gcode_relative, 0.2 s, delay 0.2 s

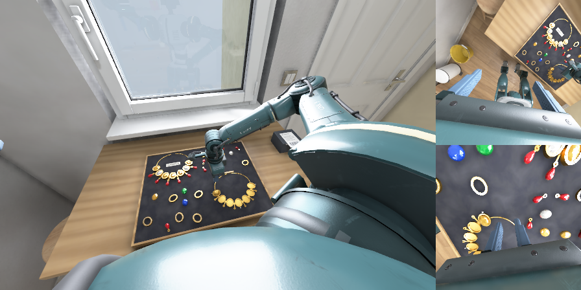R 383 -273 865, 1 0 -100, 92 -39 1, 26. L 388 150 1276, 0 0 -100, 0 -100 0, 110. Base. Head -39 44. Camera 93 -52 1404, 56 -46 -69, -63 -77 0

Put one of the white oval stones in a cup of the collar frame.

T1 G91 G1 X21.9 Y-14.0 Z-4.6 A0.0 B0.0 C-5.1 S25.6
